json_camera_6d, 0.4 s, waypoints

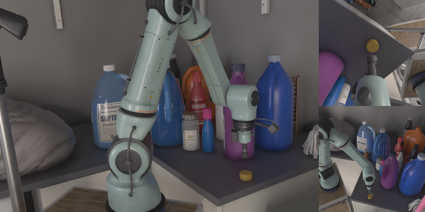R 278 165 1031, 10 96 25, -32 26 -91, 40. Camera 496, -7 -97 -23
{"arm": {"position": [0.278, 0.165, 1.031], "rotation": [0.944, -0.009, -0.330, -0.316, 0.264, -0.911], "gripper": 0.040}}

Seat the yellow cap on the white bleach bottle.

{"arm": {"position": [0.280, 0.173, 1.032], "rotation": [0.940, 0.015, -0.341, -0.334, 0.244, -0.910], "gripper": 0.040}}
